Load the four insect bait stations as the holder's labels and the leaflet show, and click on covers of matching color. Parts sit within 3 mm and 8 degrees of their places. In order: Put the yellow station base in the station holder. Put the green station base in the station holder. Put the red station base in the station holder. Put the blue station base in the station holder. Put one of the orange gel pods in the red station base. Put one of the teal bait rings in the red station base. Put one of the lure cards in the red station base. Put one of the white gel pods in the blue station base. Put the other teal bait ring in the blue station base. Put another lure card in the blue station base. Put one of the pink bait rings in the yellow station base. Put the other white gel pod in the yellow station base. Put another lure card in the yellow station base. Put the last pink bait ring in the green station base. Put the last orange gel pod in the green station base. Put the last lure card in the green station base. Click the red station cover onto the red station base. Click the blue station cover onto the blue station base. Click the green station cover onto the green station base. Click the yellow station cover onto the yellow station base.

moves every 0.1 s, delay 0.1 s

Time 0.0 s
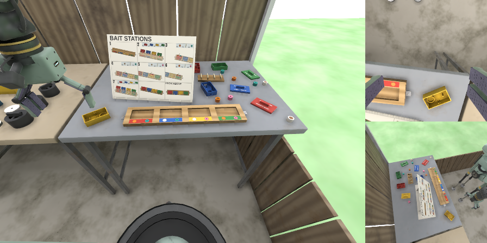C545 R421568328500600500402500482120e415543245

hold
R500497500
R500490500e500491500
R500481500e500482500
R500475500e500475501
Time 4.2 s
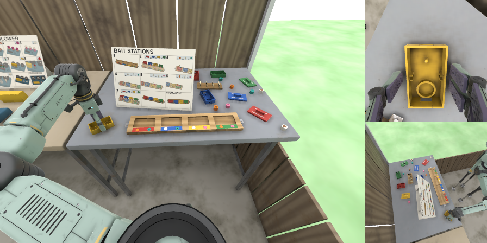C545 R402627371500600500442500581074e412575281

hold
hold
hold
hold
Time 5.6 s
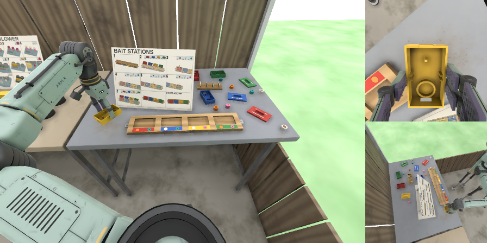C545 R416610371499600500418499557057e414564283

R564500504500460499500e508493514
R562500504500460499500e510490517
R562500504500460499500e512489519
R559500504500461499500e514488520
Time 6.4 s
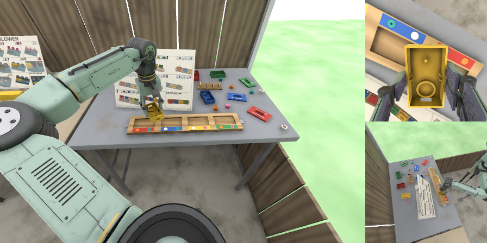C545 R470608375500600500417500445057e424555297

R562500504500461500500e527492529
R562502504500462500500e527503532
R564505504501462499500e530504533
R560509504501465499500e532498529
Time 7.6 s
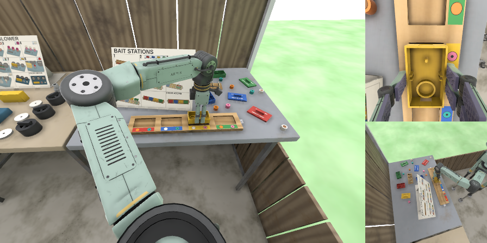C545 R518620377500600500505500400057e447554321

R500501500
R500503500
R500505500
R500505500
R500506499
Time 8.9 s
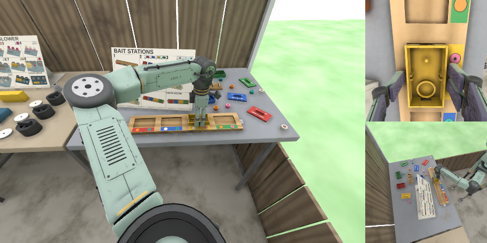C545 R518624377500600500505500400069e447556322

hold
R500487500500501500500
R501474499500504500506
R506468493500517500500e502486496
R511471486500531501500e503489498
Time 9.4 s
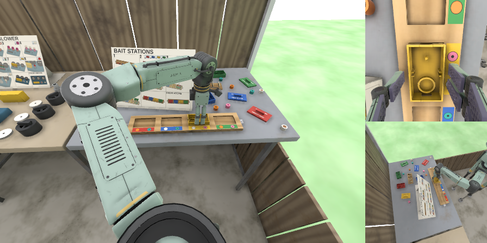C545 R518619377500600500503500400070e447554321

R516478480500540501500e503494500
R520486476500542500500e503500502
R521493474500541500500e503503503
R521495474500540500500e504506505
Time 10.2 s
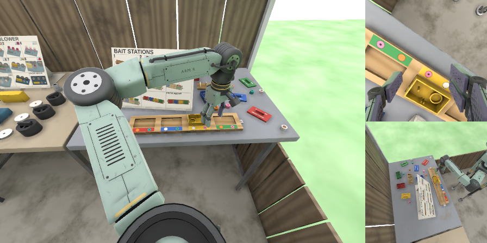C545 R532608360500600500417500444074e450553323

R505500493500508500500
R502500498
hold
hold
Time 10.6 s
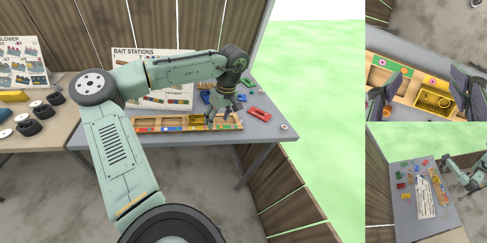C545 R535608357500600501410500457074e451554324

hold
B504497501
B512491502
B521485503
B530478504
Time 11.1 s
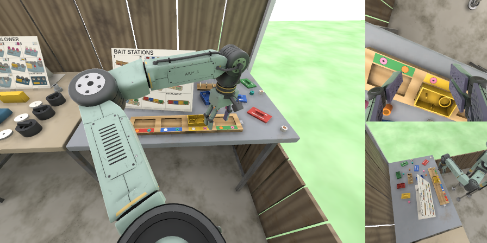C545 R535608357500600501410500457074e451554325

B537473506
B544469507
B549465508
B554461508
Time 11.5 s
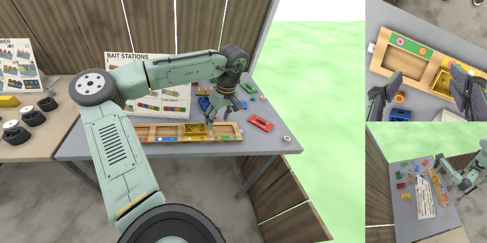C545 R535608357500600501410500456074e452554326

B556459508
B557459508
B557459509
B558459509
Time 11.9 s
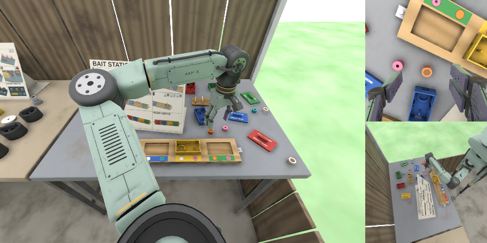C545 R535608357500600500410500456074e451554323

B553462508
B550464508
B544468507
B538473506
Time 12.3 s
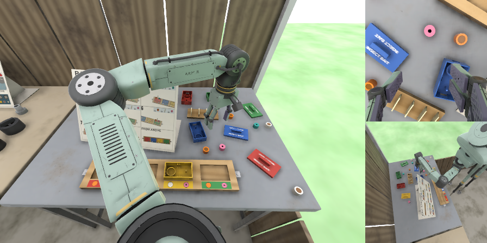C545 R535608357500600500410500456074e451554324

B530478504
B522484504
B513490502
hold
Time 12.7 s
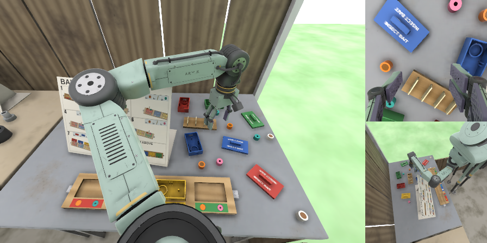C545 R535609357500600500410500456074e451554323

hold
hold
hold
hold
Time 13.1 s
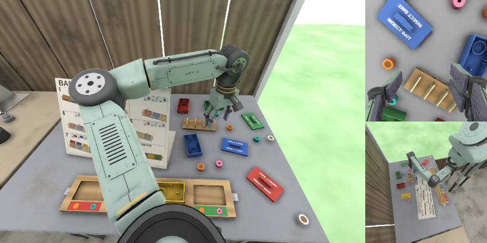C545 R535608357500600500410500456074e451554324

hold
hold
R500487500
R499473501
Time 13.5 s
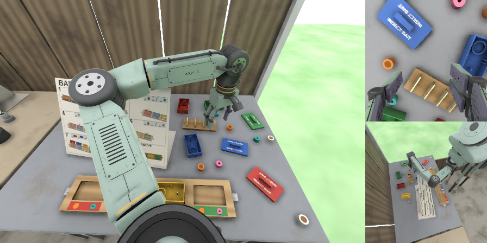C545 R535608357500600500410500456074e451554324

R496460504
R490458509500502500500e502483494
R479470520500515500500e496494495
R470489530500530500500e491511499
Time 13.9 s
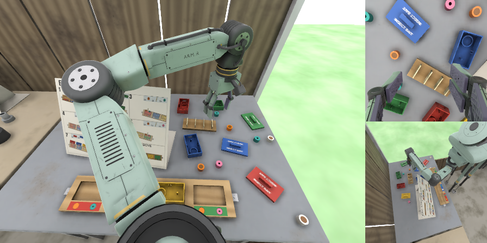C545 R532593359500600501409500459074e452549322

R467500536500538500500e492517502
R472501536500539501500
R479500537500541501500
R485501538500541501500e510501507
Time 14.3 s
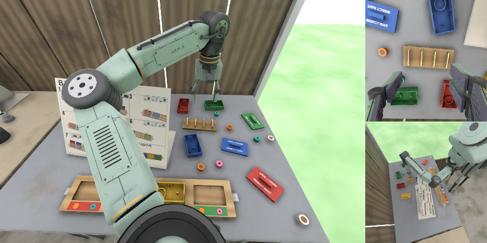C545 R520591374500600500401500510074e449554322

R492502539501541500500e516495508
R499500539501541500500e522498512
R508501538501540501500e530505517
R516502537501540501500e537504519
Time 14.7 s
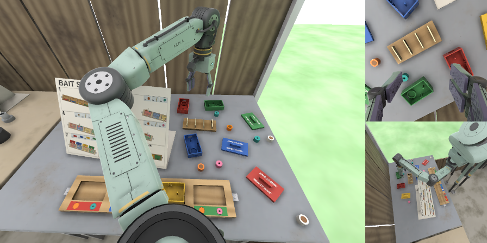C545 R517591389501600499422501563074e455555326

R523502533501540500500e540504518
R529501531501541500500e545503516
R535501527502541500500e548502515
R539502523502537501500e551501511
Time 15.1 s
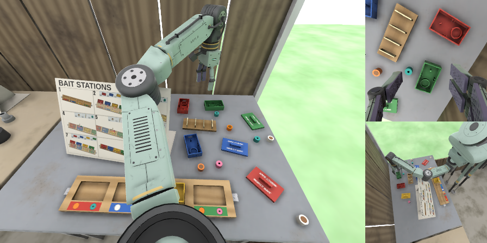C545 R527591402501600499468502595074e472556334

R540503520502529501500e552500508
R537505516501518500500
R522510509501508500500
R509515504
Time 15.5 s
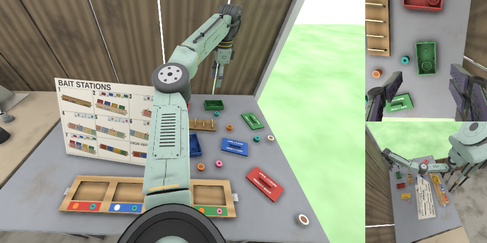C545 R542592409500600499503501600074e493557337

R501512502
hold
hold
hold
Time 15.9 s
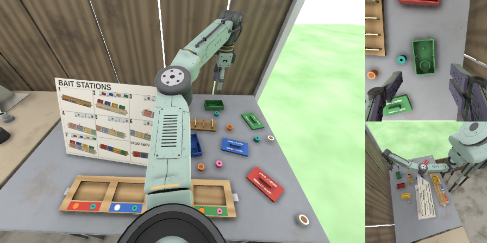C545 R543596410500600500504500600075e494559338

hold
Re498492497
Re499483495
R500500499e500479494
Re502480494
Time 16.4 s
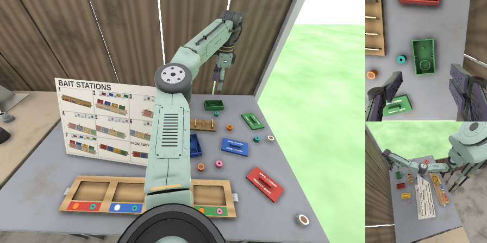C545 R543596410500600500504500600074e494556337

R500500500e503481493
Re505481493
Re506483493
Re508483493
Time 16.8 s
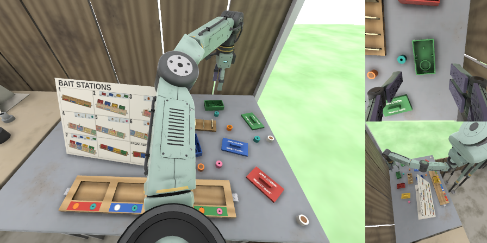C545 R543597410500600500504500600074e495548334

Re509484492
Re511484492
Re511486493
Re512487493
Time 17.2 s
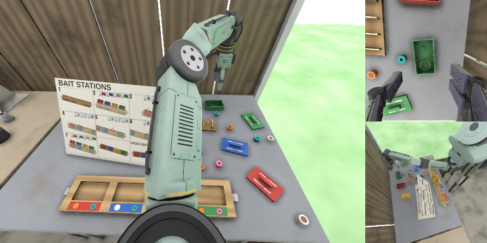C545 R543596410500600500504500600074e499541331

Re510490494
hold
hold
hold
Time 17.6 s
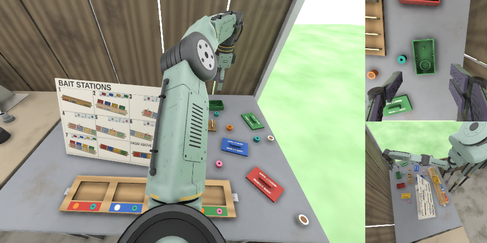C545 R543596410500600500504500600074e503537329

R500510499500499500500
R499520498500497500500e490504503
R499527498500497500500e486508505
R499529499500496500500e486511506
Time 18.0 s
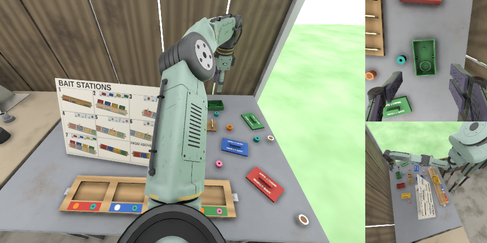C545 R543599410500600500503500600074e501538329

R500529498500497500500e487511506
R499530498500497500500e487512506
R499530498500498500500e488514506
R500530499e489517507
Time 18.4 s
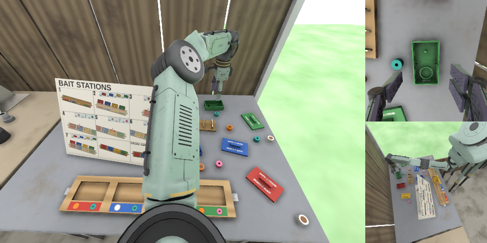C545 R542612409500600500498500600074e496543332

R500529500500499500500e490518507
R500525501e491517506
R500519500e493515505
R500514500e494512503
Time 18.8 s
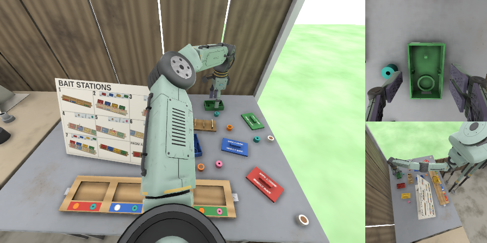C545 R542624409500600500496500600074e492550335

R500507500
hold
hold
R500500500500500500479
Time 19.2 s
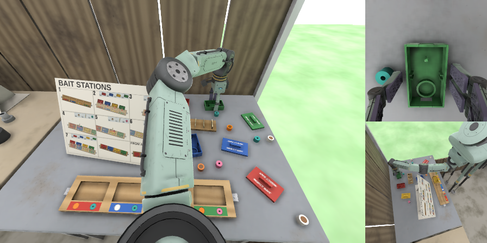C545 R542627409500600500496500600075e491553336

hold
hold
hold
hold
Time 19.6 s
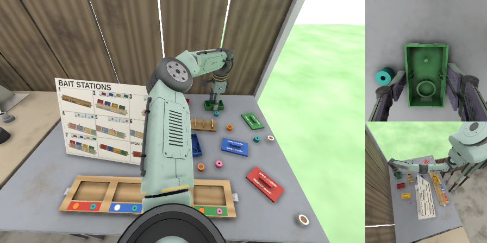C545 R543627409500600500496500600058e491553336

hold
hold
R500500500500500500495
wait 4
R500487500500501500500e496500499
R497473498500503500500e491499499
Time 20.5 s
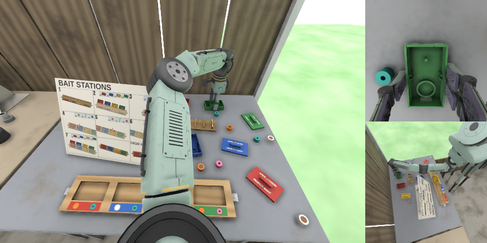C545 R542627409500600500496500600057e491553336

R486460492500513500500e476496496
R473459484500524500500e460496493
R459467474500531500500e442499487
R452481465499533500500e435504482
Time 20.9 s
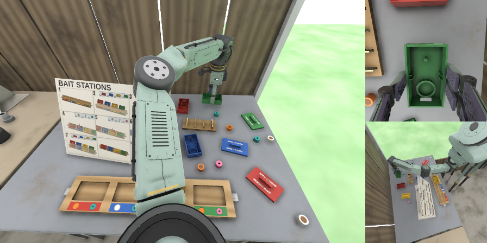C545 R535612404500600501519499598057e481551334

R451492457499537500500e433501475
R456497450499539500500
R466500444499539501500
R475501439498540501500e452501468
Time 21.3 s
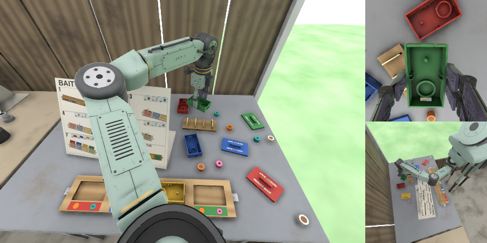C545 R519608389500600502560499580057e455551325

R487501436498541501500e463500471
R498501436498541500500e471503476
R508501437498541500500e480506484
R515501439498540500500e488507491
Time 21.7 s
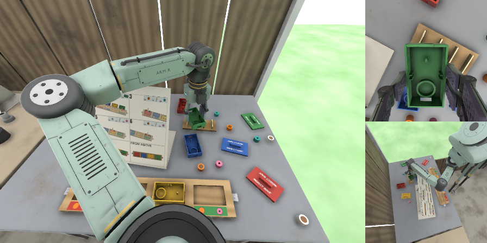C545 R512608361500600502596499529057e437552312

R523501439499542501500e496506499
R529501442499541501500e503506507
R534501445498541500500e514505516
R539502447498541500500e522505523
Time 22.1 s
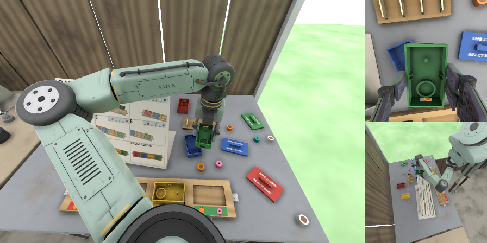C545 R520608340500600502598501478057e435554311

R543501449498541500500e532503529
R547501450498541500500e543501533
R548500453499540500500e551499533
R550501454499539500500e559500533
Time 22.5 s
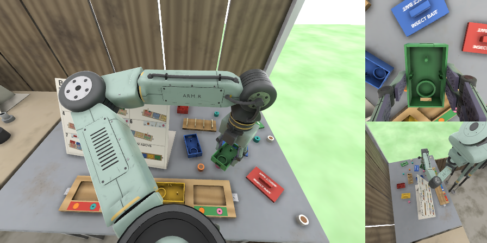C545 R540609317499600501565501424057e447554321

R550501455499537500500e564498529
R549501457499534499500e565498523
R545500461499529499500e563497516
R537500469499523500500e553498510
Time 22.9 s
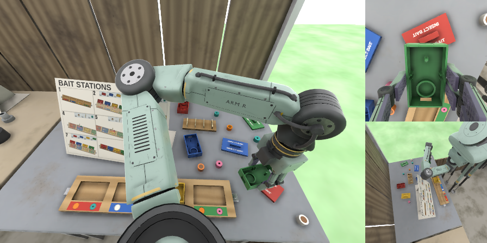C545 R557609301499600501524501403057e474553333

R527500476499517500500
R518500484500511499500
R510500492500506499500
R504500497
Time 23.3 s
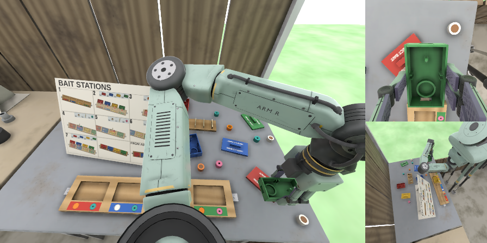C545 R570609290500600501497501400057e491552336

hold
hold
B500502500
B501507500
B502513500
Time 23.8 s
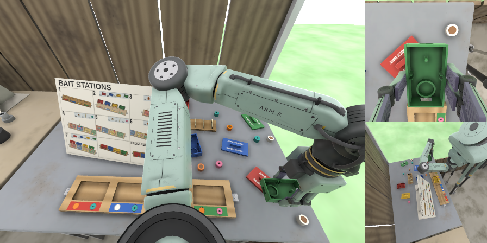C545 R570609290500600500496500400057e493553336

B504520500
B505527500
B506533500
B507538500
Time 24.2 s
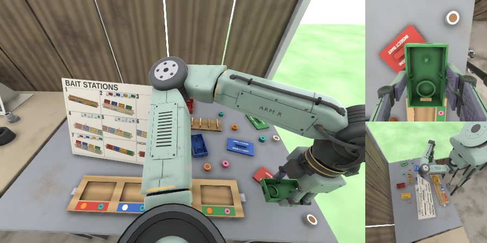C545 R570609290500600501497501400057e491553336

B507541500
B508543500
B508543500
B508542500
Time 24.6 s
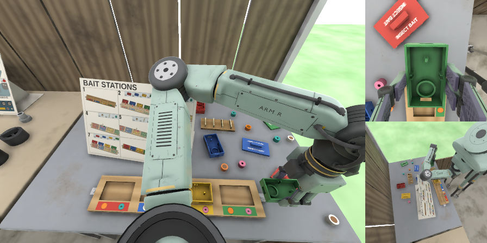C545 R570609290500600500497500400057e493553336

B507540500
B506536500
B506532500
B505526500
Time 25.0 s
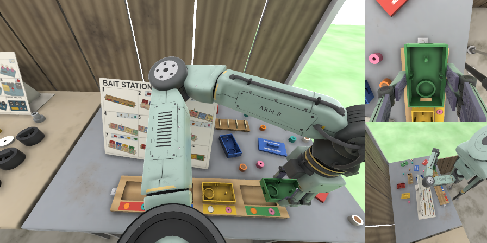C545 R570609290500600500497500400057e493553336

B504520500
B502513500
hold
hold
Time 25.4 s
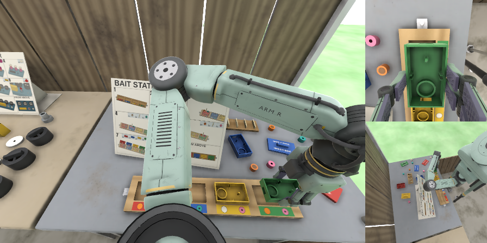C545 R570609290500600500497500400057e492553336

hold
R502507504 B500501500
R502514508
R502522507
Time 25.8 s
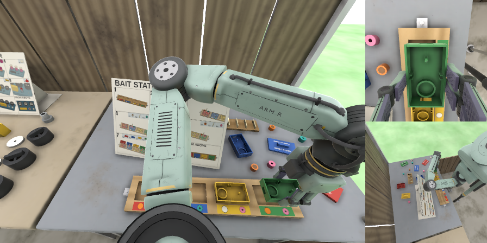C545 R570609290500600501497501400057e492553336

R501525504e500511503
R501522501e499508503
R500516500e500506502
R500508500e500504501
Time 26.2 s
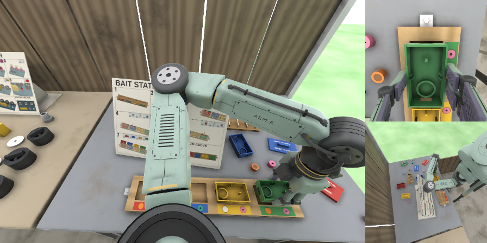C545 R571619293500600500497500400057e493557337

R500503500e499502501
R500500500499499500500e499500500
hold
R500500500500500500500
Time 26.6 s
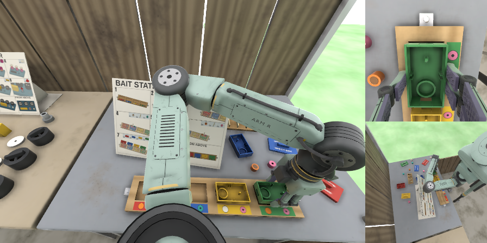C545 R571621293500600500497500400057e493559338

hold
R500501500
R500504500
R500505500
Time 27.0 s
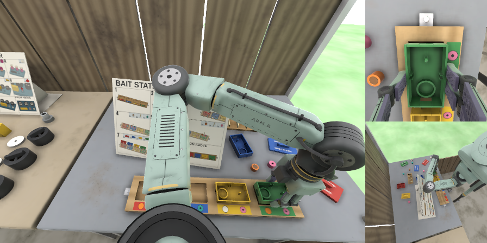C545 R571621293500600500497500400057e493559338

R500506500
R501506500
R500506500
R500504500
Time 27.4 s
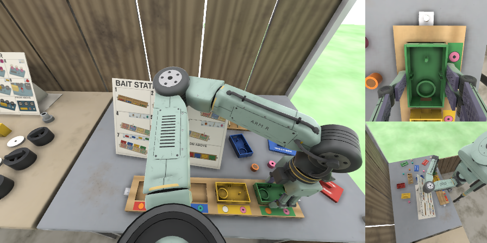C545 R571624293500600500497500400057e493560338

R500502500500500500511
R500501500
hold
hold
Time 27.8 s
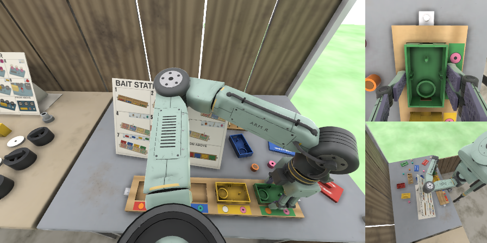C545 R571625293500600500497500400064e493561338

hold
hold
R500486500500499500500
R500471502500497500506e496485496
R499457512500491500500e489478493
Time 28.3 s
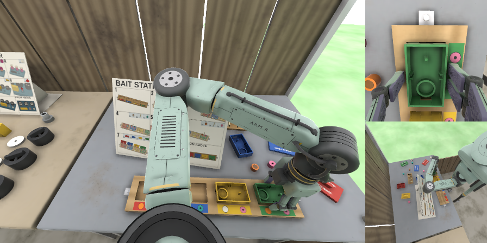C545 R571623293500600500497500400069e493560338

R497453526500485500500e481479492
R495461543500481500500e477485492
R494474557500479501500e475492494
R494487565500477501500e477498496
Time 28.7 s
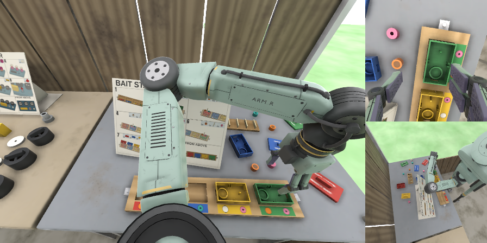C545 R570605302501600500516500401074e486552335

R493495567500476500500e481501497
R493499568500475500500e486500497
R493501568501474500500e492501498
R494501569501474500500e498502500
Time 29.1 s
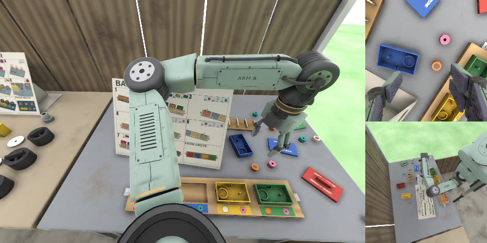C545 R568602329500600499547499412074e478552334

R493501569501474500500e502501501
R491501569501474500500e506501502
R488501567501474500500e507501502
R485500567501475500500e509502503
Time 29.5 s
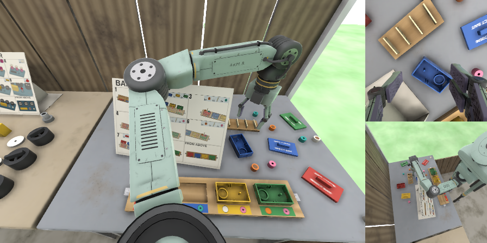C545 R564602357500600499576499435074e478553334

R483500568501475500500e513503504
R483501566502476500500e517505505
R484502563502478501500e523506505
R486501557501482501500e527506504
